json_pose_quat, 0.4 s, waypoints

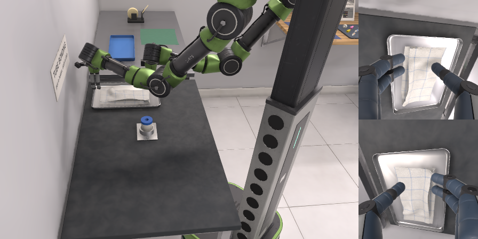R 545 108 123, 16 -14 -98, -73 65 -21, 43, tips 0 -31 146, 12 29 146, -12 30 147. L 718 299 124, 15 -14 -98, 73 -66 21, 44, tips 0 31 146, 12 -30 147, -12 -30 147. Base. Camera -428 1093 949, 49 -62 -61, -76 -65 5
{"right": {"position": [0.545, 0.108, 0.123], "rotation": [0.044, -0.405, 0.908, -0.097], "gripper": 0.043, "thumb": [0.000, -0.031, 0.146], "index": [0.012, 0.029, 0.146], "middle": [-0.012, 0.030, 0.147]}, "left": {"position": [0.718, 0.299, 0.124], "rotation": [0.094, 0.909, 0.403, 0.042], "gripper": 0.044, "thumb": [0.000, 0.031, 0.146], "index": [0.012, -0.030, 0.147], "middle": [-0.012, -0.030, 0.147]}, "base": [0.000, 0.000, 0.000]}

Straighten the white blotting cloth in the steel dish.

{"done": true}
